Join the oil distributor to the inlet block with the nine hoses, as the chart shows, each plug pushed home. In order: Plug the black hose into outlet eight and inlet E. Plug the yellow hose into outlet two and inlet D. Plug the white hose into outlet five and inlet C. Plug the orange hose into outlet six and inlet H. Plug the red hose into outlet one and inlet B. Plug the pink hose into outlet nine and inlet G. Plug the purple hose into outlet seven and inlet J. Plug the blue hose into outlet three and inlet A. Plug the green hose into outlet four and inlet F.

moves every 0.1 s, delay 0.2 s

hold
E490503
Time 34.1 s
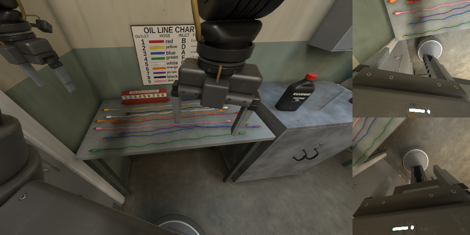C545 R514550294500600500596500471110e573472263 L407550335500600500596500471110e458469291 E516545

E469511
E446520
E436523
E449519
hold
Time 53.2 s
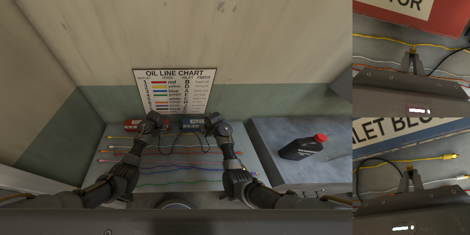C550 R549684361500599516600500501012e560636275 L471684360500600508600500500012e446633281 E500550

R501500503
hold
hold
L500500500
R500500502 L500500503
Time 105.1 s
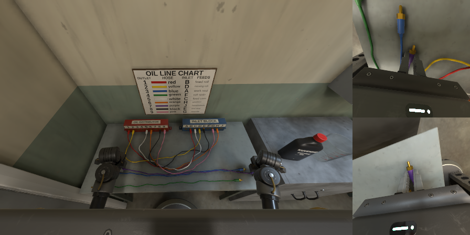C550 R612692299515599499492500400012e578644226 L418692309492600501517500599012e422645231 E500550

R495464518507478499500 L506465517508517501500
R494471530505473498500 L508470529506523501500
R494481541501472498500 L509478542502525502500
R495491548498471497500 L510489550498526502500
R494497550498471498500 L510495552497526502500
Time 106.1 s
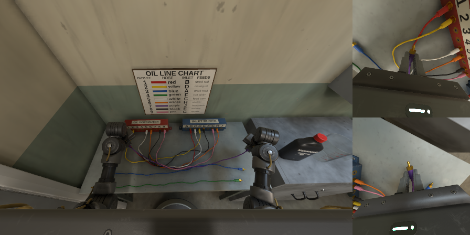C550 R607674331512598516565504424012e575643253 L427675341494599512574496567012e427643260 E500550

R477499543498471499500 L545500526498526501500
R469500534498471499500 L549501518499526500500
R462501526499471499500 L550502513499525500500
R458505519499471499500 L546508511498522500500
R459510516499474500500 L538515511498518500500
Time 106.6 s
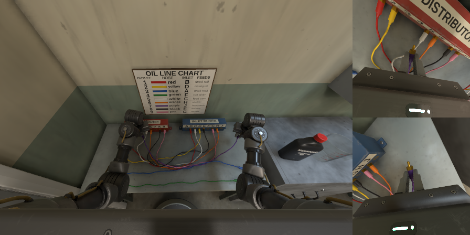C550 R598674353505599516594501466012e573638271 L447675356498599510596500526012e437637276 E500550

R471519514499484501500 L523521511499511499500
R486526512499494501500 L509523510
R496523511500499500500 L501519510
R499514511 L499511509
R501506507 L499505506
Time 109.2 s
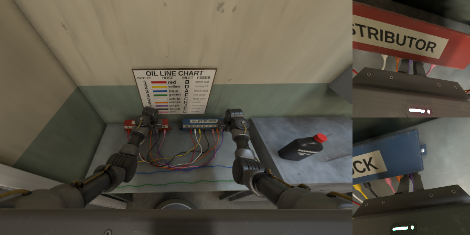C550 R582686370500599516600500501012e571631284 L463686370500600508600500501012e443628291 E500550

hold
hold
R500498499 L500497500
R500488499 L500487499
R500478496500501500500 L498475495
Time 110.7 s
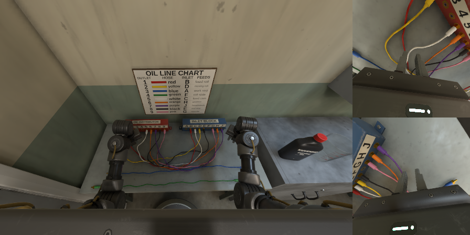C550 R588674341505599514577505436021e570642260 L431674335498599510579495561021e432644255 E500550

R510501460500527501500e506506464 L465501461501469500500
R510502460501527501500e508505463 L467502463502469499500
R510504460501527501500e507503462 L468504465502470500500
R510507461501527502500e506502462 L469507466501470500500
R509509465501525501500e505500465 L471510470501471500500
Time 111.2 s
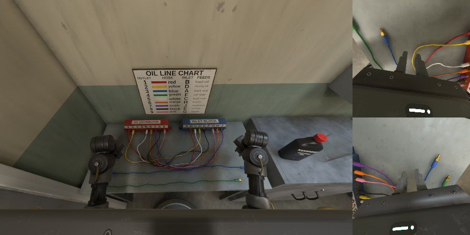C550 R592675322508599513542508410021e572645245 L415674317494599511540492591021e426646240 E500550

R508511470501521501500e503499469 L474512474501474501500
R506511478500514501500e501499477 L480511480501483501500
R504509484500508500500e499499484 L485509486500492501500
R502506492e498500491 L493505493500498500500
R501503497e499500496 L498502497
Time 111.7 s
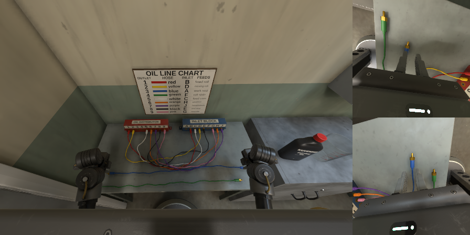C550 R596679307510599511507510401021e574645228 L402680304490599510500490600021e422645226 E500550

hold
hold
hold
R506499505500510501500
R511499509500518501500
R509500507500514501500
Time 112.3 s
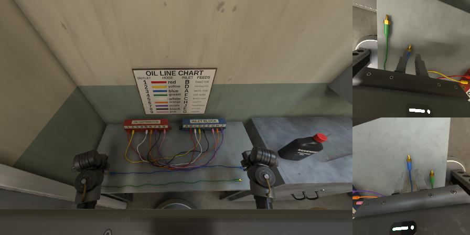C550 R596680305511599510506510401021e573645226 L401680303489599510499490600021e422645224 E500550

R504501502500506500500
R500500500
hold
hold
R500511500496498500500 L504512500496500500500
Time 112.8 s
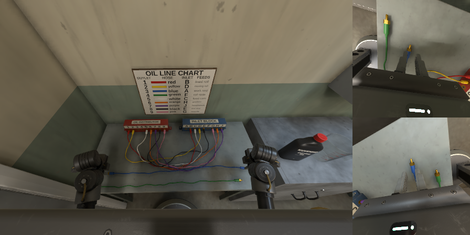C550 R599681307512599508488510401021e576645229 L401680303489599510499490600021e422645224 E500550

R500523500492497500500 L507523499492501499500
R500526500492497500500 L507526499493501499500
R500521500495498500500 L505520500496501500500
R500513500 L503514500498500500500
R499507499 L500508499
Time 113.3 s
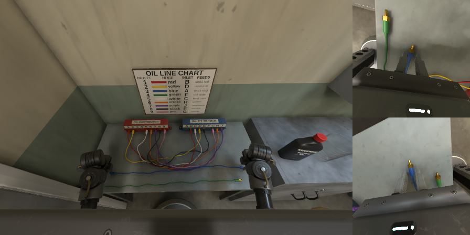C550 R599688307511599501491502400021e577645231 L403688302490599502500498600021e421645225 E500550

hold
R500501500
hold
R500500500500500500479 L500500500500500500479
R500500500
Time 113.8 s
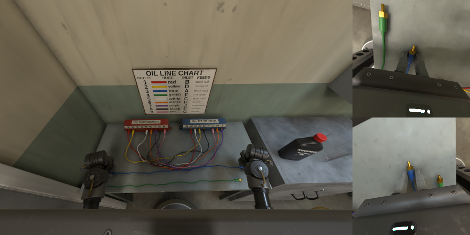C550 R599691307511599499492500400021e577645232 L404692302490600500500500600021e421645226 E500550

hold
hold
hold
hold
hold
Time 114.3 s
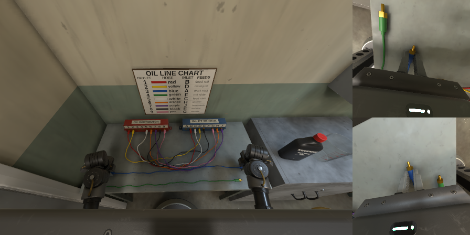C550 R599692307511599499492500400012e577645232 L403692302490600500500500600012e421645226 E500550

hold
R498487502502498500500 L501488502501501500500
R494473506504495500500 L502476504503504500500
R489461516507487499500 L502467510506512501500
R484459528508479499500 L503465516508520501500
R480470544504474499500 L504471528505525502500
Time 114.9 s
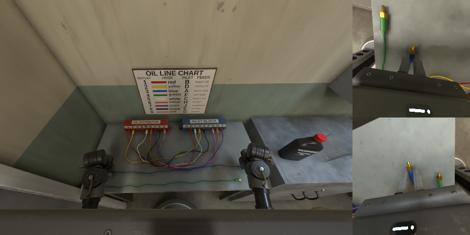C550 R598686308512599502495503400012e577645232 L404687303490599502503498600012e421645226 E500550

R476485557500472498500 L505480538501528502500
R474495564498472497500 L503490545498528503500
R470498563498471498500 L504496547498527502500
R462498556499471499500 L504498547498527502500
R453498546499471499500 L505498545499528501500
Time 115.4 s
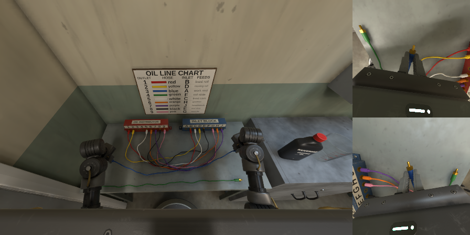C550 R588674331511599512537507408012e576644250 L406675318491599513544493590012e423645238 E500550

R445498535499471498500 L506497544499528501500
R437499525498471499500 L510498544499527501500
R433501516498471499500 L515499543498527502500
R431501510498471500500 L520499541498528501500
R432501506498471500500 L527499534498528501500
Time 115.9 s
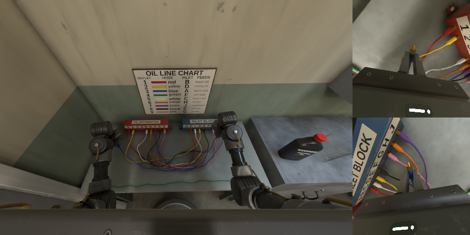C550 R560673354507599514582502442012e564638273 L410674344495599513584497554012e426641265 E500550

R432501505498472500500 L535501526499527500500
R434503506499472500500 L539506520499525500500
R438508507499473500500 L537513518499523500500
R458518508499482500500 L523520515499514500500
R478526510 L511525512
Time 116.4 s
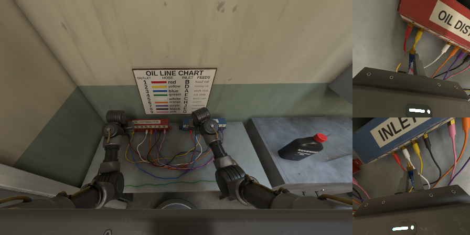C550 R529674358502599513599500485012e552634279 L425675358499599511599500514012e431637276 E500550

R493525511500499501500 L503521511500501500500
R499517511 L501514510
R502508508 L499505507
L499501502
R501500500500500500500
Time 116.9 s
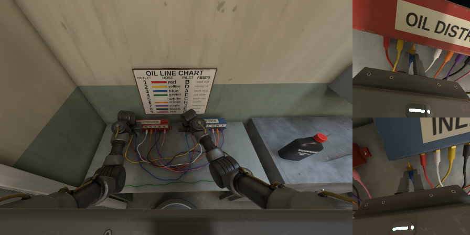C550 R517685364500599512600500501012e548629286 L431685365500600510600500500012e431634282 E500550

hold
hold
hold
R501500502 L501501501
R501501503 L501502503
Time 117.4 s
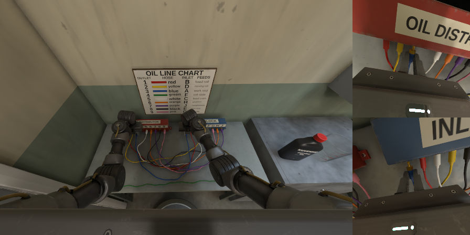C550 R517685364500599512600500501012e548629287 L431685365500599510600500501012e431634282 E500550

R501501505 L501501504
R500500506 L500500505
R500499508 L500499508
R500500511 L500499512
R499500514 L500500514
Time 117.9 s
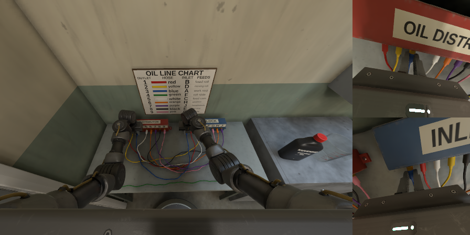C550 R518685367500599512600500501012e547627289 L431686367500600510600500501012e431633284 E500550

R499500517 L500500517
R499500516 L500501516
hold
R500500506 L500501506
R500500500 L500501499
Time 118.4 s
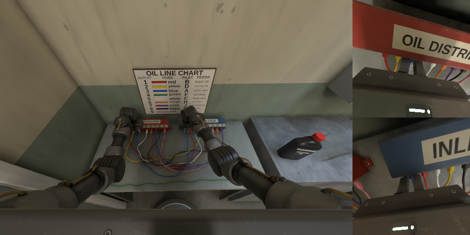C550 R518685372500600510600500501012e546623296 L431686372500600508600500501012e431630291 E500550

R500500499 L500501498
R500500499
hold
hold
R500500499500500500510 L500500499500500500510
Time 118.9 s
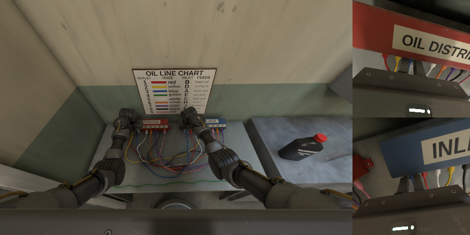C550 R518685370500599512600500501012e547625292 L431686370500599510600500501012e431632287 E500550

R500500499500500500509 L500500499500500500509
hold
hold
R500493500 L500494500
R501482499 L500483499
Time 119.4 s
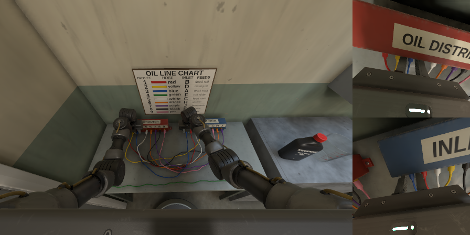C550 R518685370500599512600500501021e547625292 L431686370500599510600500501021e431632286 E500550

R506474490500502500500 L497474490502498500500
R517474477500505500500 L491472475504494499500
R529480464500510501500 L483479460506489499500
R537490456500515501500 L478489450508484498500
R541498452499519501500 L475497446508480497500
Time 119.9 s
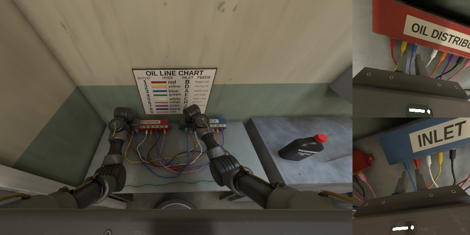C551 R522675363500599512600500496021e548629286 L428676363500599514600499506021e432635281 E500550

R543501451499522501500 L473501444507476496500
R543501451499524501500e517519452 L473501445505474496500
R543502451499525501500 L475501446503473496500e509509450
R543501451499527502500 L475501448502472495500e509505455
R542501452500528502500 L476501450501472495500e507503460
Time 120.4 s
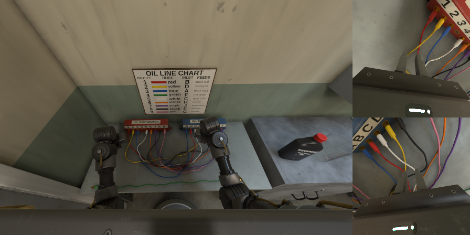C550 R544674337502599512590504457021e557643258 L414674334498597526588490547021e435645248 E500550

R541501453500529501500 L477501452500471496500e504501463
R539501455500529501500 L478501454499471496500e501500466
R537501457500529501500 L479501456498472496500e498499469
R537502458501529501500 L479502457497472497500e495498471
R535504460501529501500 L480504459496472498500e492498472
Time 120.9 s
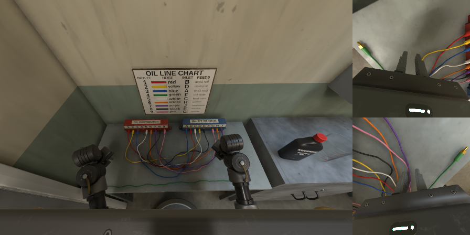C550 R562674316503599511562507422021e564646239 L403674312493597525557484580021e438646233 E500550

R534507462501529501500 L480506460496472498500e490497472
R531510467501527501500 L482509464496473499500e490496474
R527512471501523500500 L483511467496475499500e490496476
R521511478501517500500 L486511473497481500500e494496481
R515509484 L490509480498490500500e501497487
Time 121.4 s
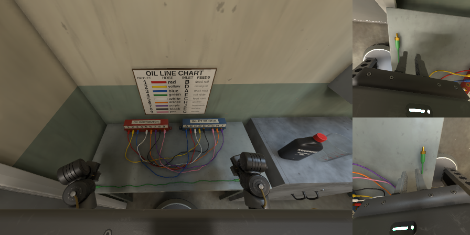C550 R579677297506599511517510402021e568644218 L393677292487598514512488599021e435644220 E500550

R509506490 L494506488e504498493
R505503495 Le503500497
hold
hold
hold
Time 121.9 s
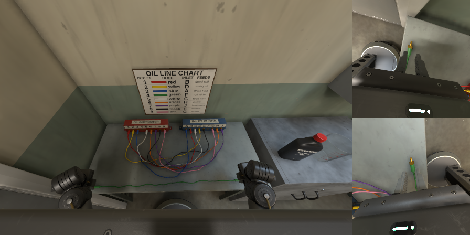C550 R585680290507599511507510401021e566643210 L389680285486599510499490599021e435643214 E500550

R500512500496501500500 L500512500496498500500
R500523500492501499500 L499523500492497500500
R500525501492500499500 L499525500492497500500
R500521501495500500500 L499521501495498500500
R500514500 L500514500
